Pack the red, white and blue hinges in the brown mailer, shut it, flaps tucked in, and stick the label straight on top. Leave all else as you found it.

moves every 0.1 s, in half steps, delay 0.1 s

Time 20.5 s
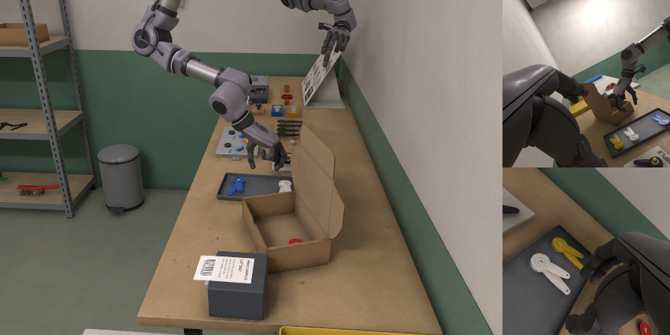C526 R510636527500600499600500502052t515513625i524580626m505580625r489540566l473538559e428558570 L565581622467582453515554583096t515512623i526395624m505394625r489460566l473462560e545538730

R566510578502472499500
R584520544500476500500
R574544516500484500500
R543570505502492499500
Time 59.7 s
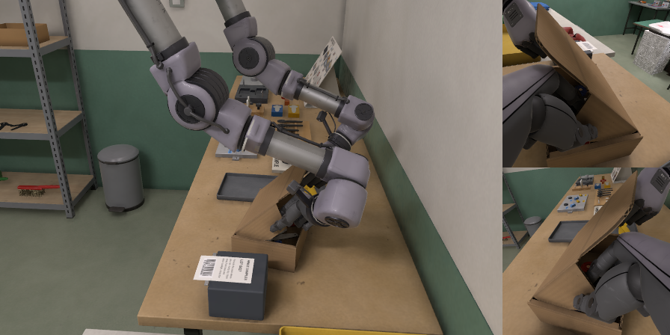C526 R513635447437575519528499596000t516538624i521551625m505550625r488543556l472540551e475560437 L528635498437575518528501596000t515459624i521445625m505445625r488457556l472460551e502560526

L523504501495488494500t500501500i500499500m500499500
L543504500488478486500i500499500
L556502503484472482500t500505500i500495500m500496500
Rt501514495i499492497m500493496 L554496508482472482500t500509500i501491499m500492498r500502504l500501504
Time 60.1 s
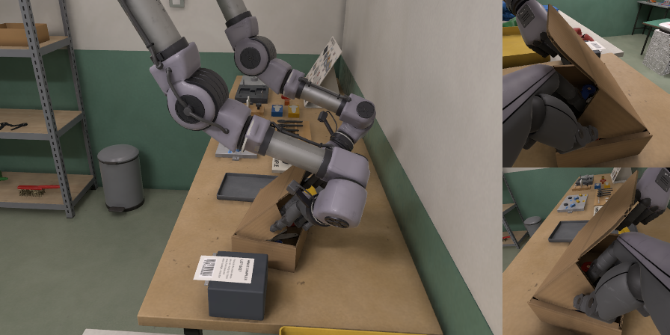C526 R513635447437575519528499596000t516538624i521552626m505551625r488543556l472540551e475560437 L533636497439579511521503598004t515461624i521442626m505442626r488457556l472460551e503560529

L547478534477474483500t500512500i501487499m500489498r500503506
L533460564476476483500t500513500i501486498m500488500r500503507l500501504
L511450587474476484500t500513500i501487498m500490501r500501506l500501504
L485446583473476487500t500513500i501491500m500490501r500500504l500501504
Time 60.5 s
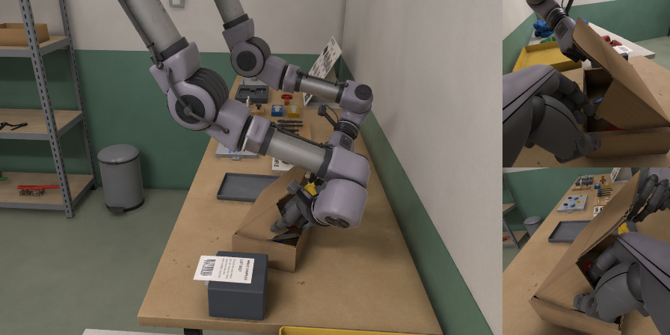C526 R513635447437575519528499596000t516538624i521552626m505551625r488543556l472540551e475560437 L542632503450586489505515599027t515472624i523428625m505431625r489460562l473461555e498563542

L447452566473476487500t500512500i501493501m500490500l500501504
L414460547474474489500t500512500i501494501m500489500r500500501
L395472523474472489500t500510500i501494501m500491500
L393478511474472489500i500497500
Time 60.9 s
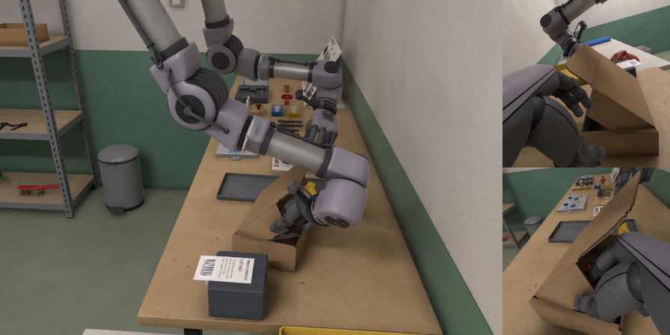C526 R513635447437575519528499596000t516538624i521551626m505550625r488543556l472540551e475560437 L534622516462586467491532594054t515487624i524416625m505419625r489460565l473462559e478566568

L398490490473472487500t500503500
L410502470472472485500
L425516447474472484500
L433528433476472483500
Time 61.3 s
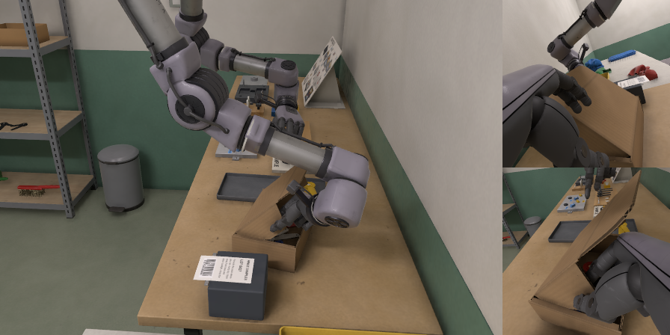C526 R513635447437575519528499596000t516538624i521551626m505550625r488543556l472540551e475560437 L515620513479582446478550584065t515493624i524413625m505413625r489460566l473462560e452560581

L440534423476474483500
L441540418476474481500
L445540416476474481500
L445540416476476481500
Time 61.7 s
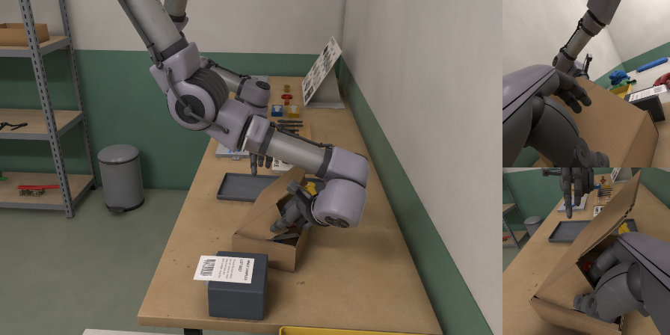C526 R513635447437575519528500596000t516538624i521551626m505550625r488543556l472540551e475560437 L504626498501573431470566569065t515493624i524413625m505413625r489460566l473462560e437560568

L453544423480478483500
L466548434484482486500
L488546456
L505540479496498497500
